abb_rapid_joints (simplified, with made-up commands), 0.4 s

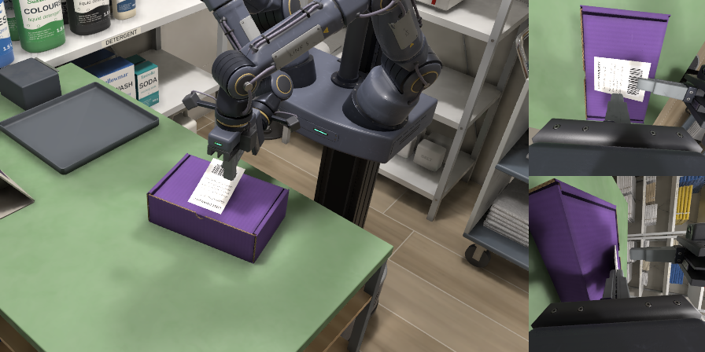R joints -13 58 24 120 29 -71 -133, 516 41 118, 91 21 -37, 36 8 93, 0. L joints -23 48 -10 73 -13 65 -55, 557 80 143, 0 -1 -100, -97 -23 0, 0. Torso joints 582. Base. Camera 1268 660 881, -64 -44 -63, -62 78 8
T_ROB_R: MoveAbsJ [-12.7,58.5,23.8,120.5,28.8,-70.9,-132.7], v10, fine, tool0;
T_ROB_R: g_MoveTo 0.2;
T_ROB_L: MoveAbsJ [-22.9,48.1,-10.2,73.4,-12.6,65.0,-54.9], v10, fine, tool0;
T_ROB_L: g_MoveTo 0.0;
Set_torso [582.3];
Set_base [0.0,0.0,0.0];

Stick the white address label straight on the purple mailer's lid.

T_ROB_R: MoveAbsJ [-12.4,60.9,23.1,120.9,27.0,-73.0,-131.4], v40, fine, tool0;
T_ROB_R: g_MoveTo 0.0;
T_ROB_L: MoveAbsJ [-24.2,51.7,-9.9,71.9,-12.6,63.4,-52.8], v80, fine, tool0;
T_ROB_L: g_MoveTo 0.4;
Set_base [0.1,0.0,0.0];
